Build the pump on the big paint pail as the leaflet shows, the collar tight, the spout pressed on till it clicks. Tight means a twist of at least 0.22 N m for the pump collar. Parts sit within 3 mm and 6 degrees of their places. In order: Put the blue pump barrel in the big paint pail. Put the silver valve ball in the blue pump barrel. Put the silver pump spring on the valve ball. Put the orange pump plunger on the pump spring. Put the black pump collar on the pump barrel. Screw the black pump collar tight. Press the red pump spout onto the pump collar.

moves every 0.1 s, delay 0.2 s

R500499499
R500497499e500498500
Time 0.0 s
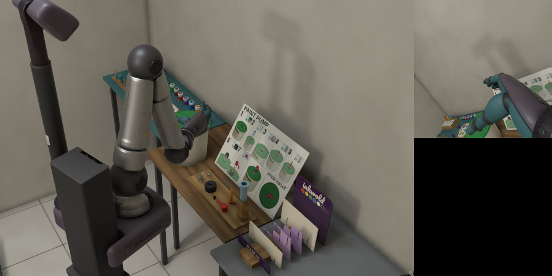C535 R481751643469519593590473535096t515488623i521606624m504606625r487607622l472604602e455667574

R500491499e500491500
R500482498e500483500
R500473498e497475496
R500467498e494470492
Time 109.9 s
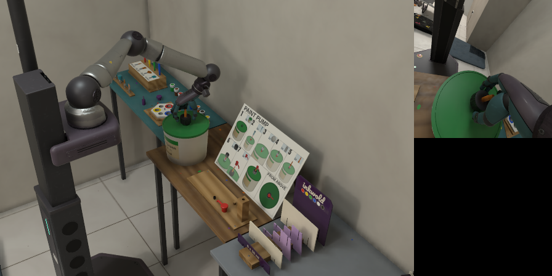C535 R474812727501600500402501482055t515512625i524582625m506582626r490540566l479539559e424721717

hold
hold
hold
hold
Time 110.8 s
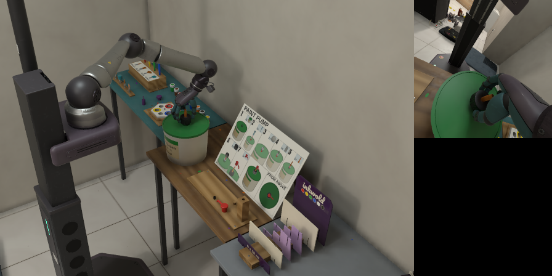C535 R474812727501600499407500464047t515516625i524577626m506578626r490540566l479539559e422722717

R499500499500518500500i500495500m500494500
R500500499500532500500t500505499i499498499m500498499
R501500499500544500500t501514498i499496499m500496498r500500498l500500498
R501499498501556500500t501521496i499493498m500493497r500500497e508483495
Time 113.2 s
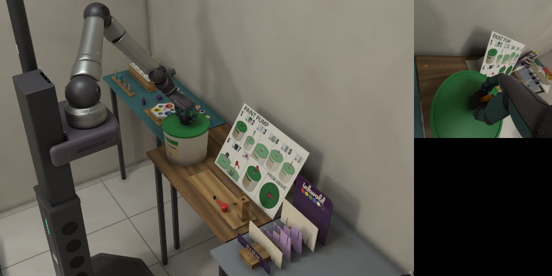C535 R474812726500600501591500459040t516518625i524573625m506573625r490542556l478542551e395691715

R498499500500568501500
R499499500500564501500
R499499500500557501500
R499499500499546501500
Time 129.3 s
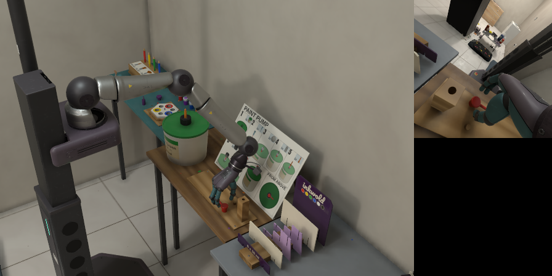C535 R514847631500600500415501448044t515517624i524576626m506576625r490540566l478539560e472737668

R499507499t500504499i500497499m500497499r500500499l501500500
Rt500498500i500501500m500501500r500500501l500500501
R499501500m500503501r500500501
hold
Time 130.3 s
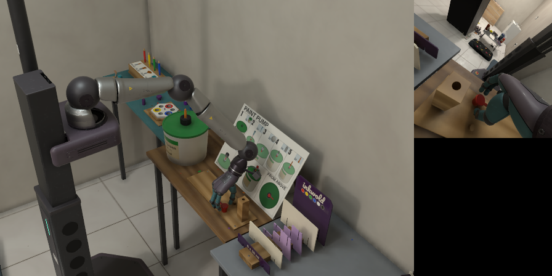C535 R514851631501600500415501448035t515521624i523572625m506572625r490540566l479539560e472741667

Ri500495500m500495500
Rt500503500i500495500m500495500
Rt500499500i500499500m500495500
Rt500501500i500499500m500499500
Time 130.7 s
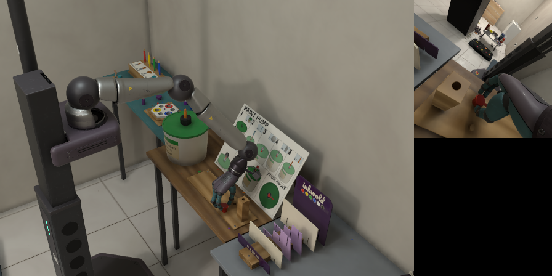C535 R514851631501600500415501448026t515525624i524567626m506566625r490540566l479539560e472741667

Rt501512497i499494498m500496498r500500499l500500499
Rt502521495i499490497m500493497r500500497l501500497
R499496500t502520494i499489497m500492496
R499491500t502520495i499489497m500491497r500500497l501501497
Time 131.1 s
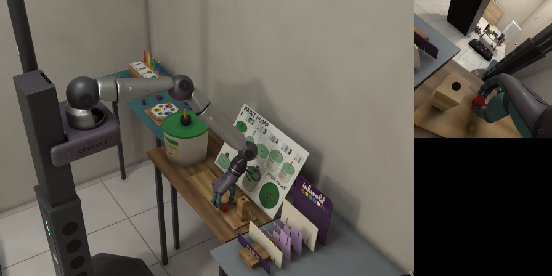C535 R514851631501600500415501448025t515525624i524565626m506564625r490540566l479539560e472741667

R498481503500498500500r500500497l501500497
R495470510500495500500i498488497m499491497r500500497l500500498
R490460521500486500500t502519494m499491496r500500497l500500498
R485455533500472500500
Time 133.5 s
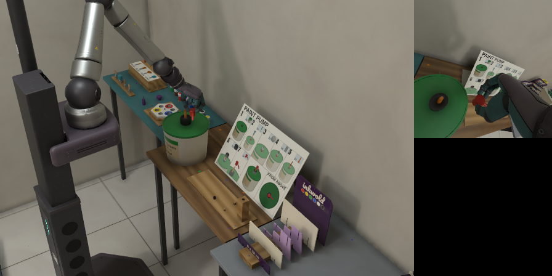C535 R481787709499600499599501513021t515528624i524565626m505563625r490542556l478542551e403664695

R485494534501484500500
R491504520
R496509508500497500500
hold
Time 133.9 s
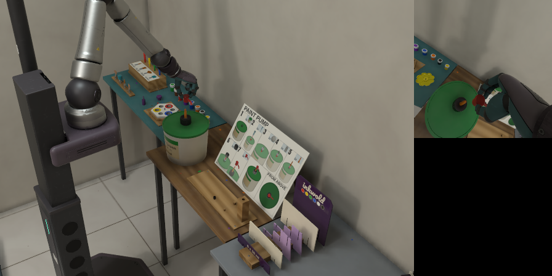C535 R474781725499600500587501549021t515528624i524565626m505563625r490542556l478542551e406658686

Rt502526491i497483494r500501499
hold
hold
hold
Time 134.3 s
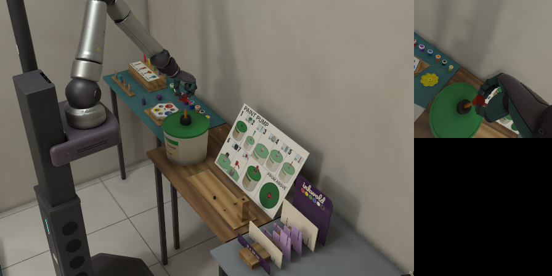C535 R474783727499600499586501552021t515528624i524565626m505563625r490543556l478542551e406659688

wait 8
R500500498
hold
hold
hold
R500503498
R500508497
R500514497
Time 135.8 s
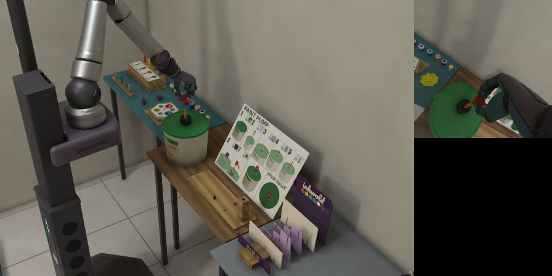C535 R474784727499600499586501552021t515528624i524565626m505563625r490543556l478542551e406660689

R500518497
R500518498e495518521
R500516498e495517519
R500512498e496514515
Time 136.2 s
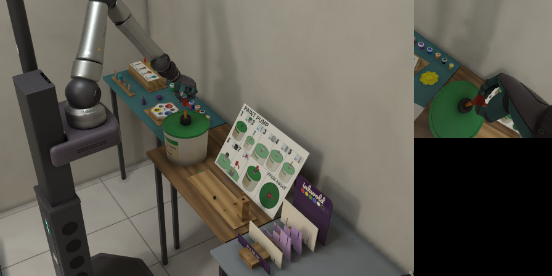C535 R474789726499600499586501552021t515528624i524565626m505563625r490543556l478542551e406664694

R500510498e498511511
R500507498e499508508
R500506498e500507506
Re500505505
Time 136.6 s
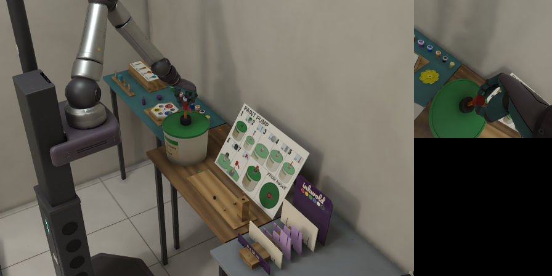C535 R474793726499600499586501552021t515528624i524565626m505563625r490543556l478542551e405667698

R499504499
R499504499
hold
hold
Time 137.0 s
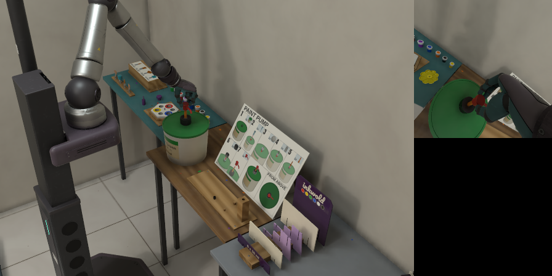C535 R474793726500600500586500552021t515528624i524564625m505563625r490543556l478542551e405668699

R499498498
R499492498
R499484498
R500476498
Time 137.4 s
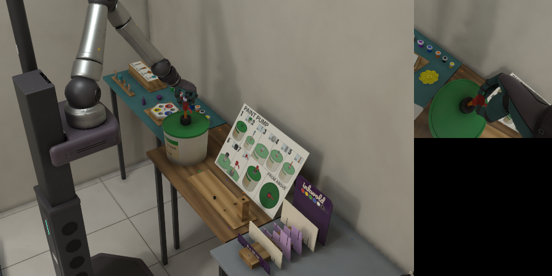C535 R474793727499600500586501552021t515528624i524564625m505563625r490543556l478542551e405668699

R500474498
R500477498
R500485499
hold
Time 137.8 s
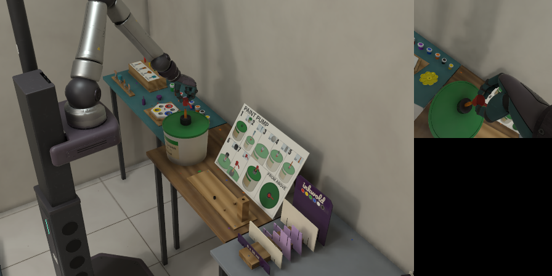C535 R474785726499600499586501552021t515528624i524564625m505563625r490543556l478542551e406661691

hold
hold
hold
hold
hold
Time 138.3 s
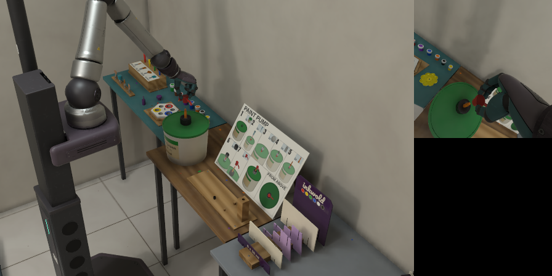C535 R474784726499600499586501552021t515528624i524564625m505563625r490543556l478542551e406660689

hold
Rt504527490i497483493
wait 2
R499505499
R499511499
R499516500
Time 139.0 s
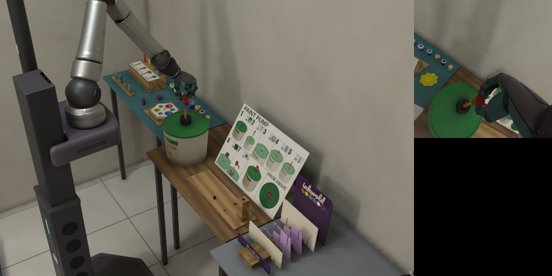C535 R474784726499600499586501552021t516527624i524565625m505563625r490543556l478542551e406660689

R499518500
R499517500
R499514499
R499509499
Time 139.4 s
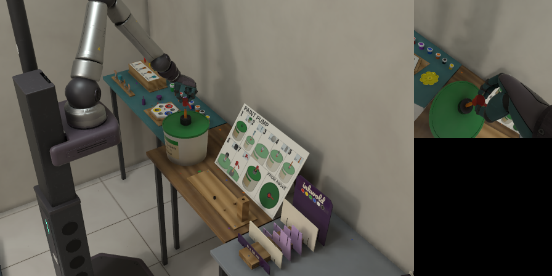C535 R474789727499600499586501552021t516527624i524565625m505563625r490543556l478542551e406663693

hold
hold
hold
hold
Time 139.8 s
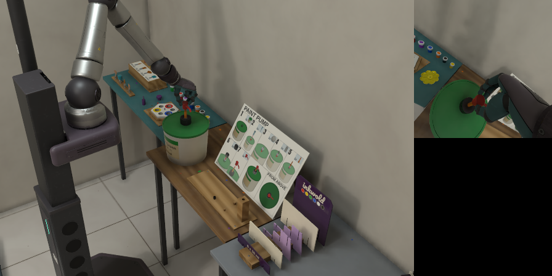C535 R474792727499600499586501552021t516527624i524565625m505563625r490543556l478542551e405667697

R500501498
R500502498
R500504498
R500504498
R500504498
R500504499
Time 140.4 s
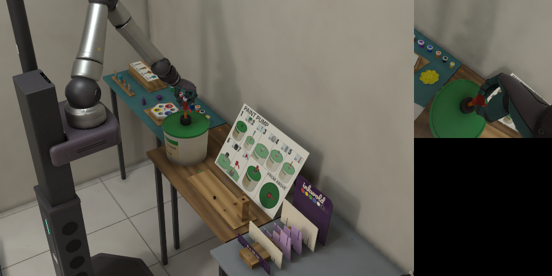C535 R474793727499600499586501552021t516527624i524565625m505563625r490543556l478542551e405668698

hold
Rt502527490i497483494m501489495
hold
hold
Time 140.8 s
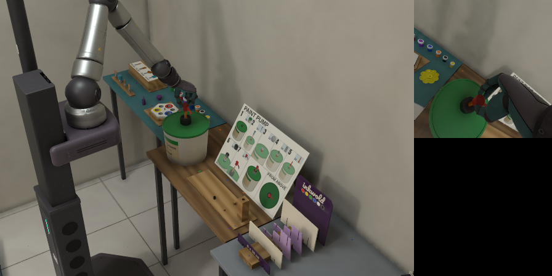C535 R474794727499600499586501552021t516527624i524565625m505563625r490543556l478542551e405669699

R500502498t502524492i498485495m500491497
R500505498t501519494i498487496m499494498
R500508498
R500509498
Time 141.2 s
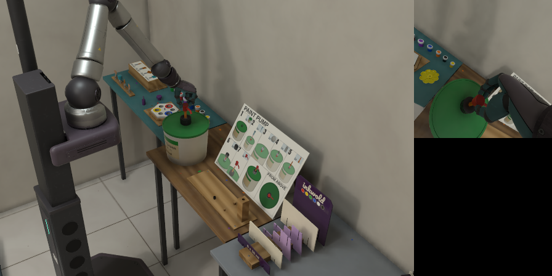C535 R474795727499600499586501552022t515527624i523565625m507563625r490543556l478542551e405669700

R499510498t502521494m500492497
R499512498t503524493i498485496m500491497
Rt503526491i498484495m500490496
Rt503528490i499486495m499488495
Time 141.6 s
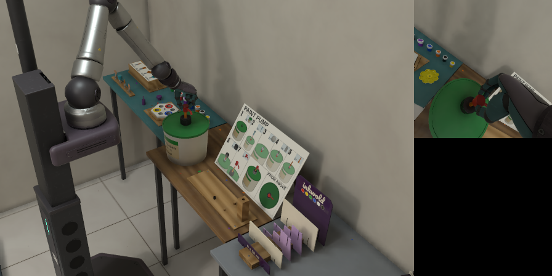C535 R474796727500600500586500551022t515527624i523564625m506563625r490543556l478542551e405671701

hold
Ri498486496
hold
hold
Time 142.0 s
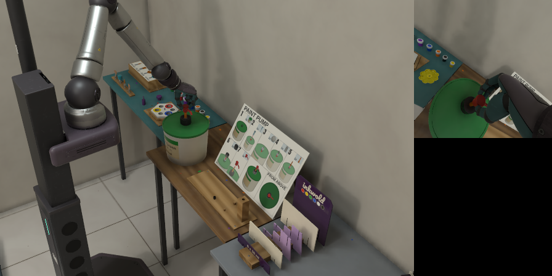C535 R474797727500600500586500551021t514527624i525563624m506562624r490543556l478542551e405672702

R499506498t502514496i499493498m500494498
R499503498t500500499i500500499m500499500
R500501498t500498500i500502500m500502500
R500499498t500497500i500505500m500505500
Rt500491501i500512501m500513501r500499502l500499501
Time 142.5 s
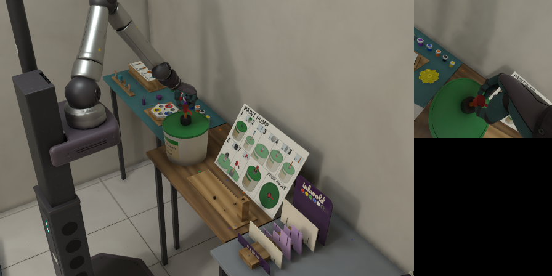C535 R474797727500600500586501552024t514524623i524564625m506562624r490543556l478542551e405672702

Rt501479500i500523500m500525501r501497503l501497503
R499494498t501481500i500521500m500522501r500498506l501498505
R499490499t501488500i499513500r500499504l501499503
R499484498l500500502
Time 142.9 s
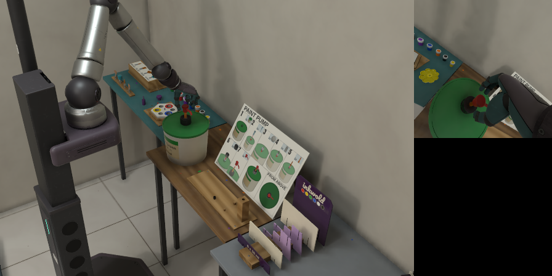C535 R474797727499600499586501552057t514510624i525582625m506582625r490541558l478539553e405671701

R499478497r500500502l500501503
R497470494
R494464492r500500502
R492462491t500501500r500500502l500500501
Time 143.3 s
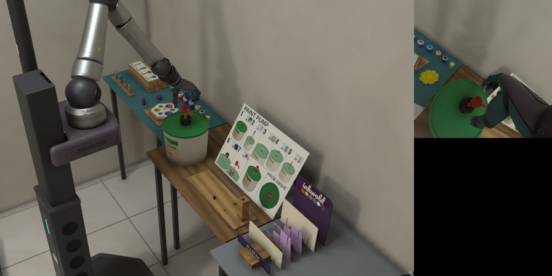C535 R474790726499600499586501551073t515502624i524590626m506590625r490540563l478540558e405665695

R492463490r500500502
R494470492r500500502
R496478494l501499501
R497488496
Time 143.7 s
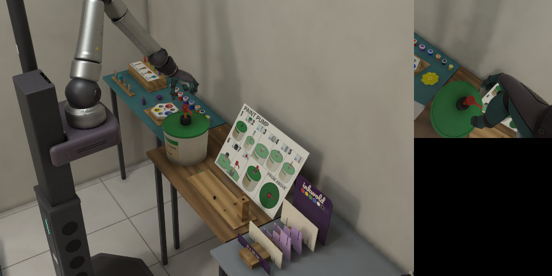C535 R472780724500600500586501552072t515503624i524590626m506590625r490540565l478540559e404657686

hold
hold
hold
hold
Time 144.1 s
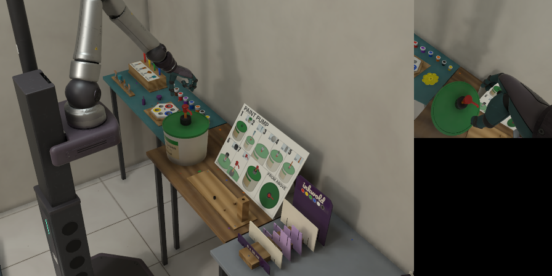C535 R471775723499600499586501552072t515503624i524590626m506590625r490540566l479539560e404653680

hold
hold
hold
hold
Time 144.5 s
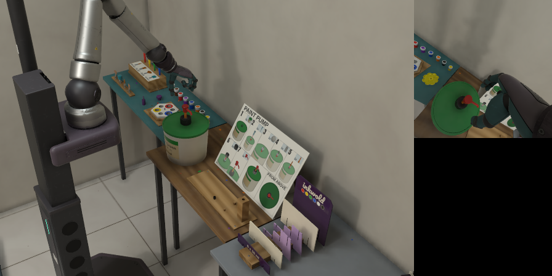C535 R471775723499600499586501552072t515503624i524590626m506590625r490540566l479539560e404653680

hold
hold
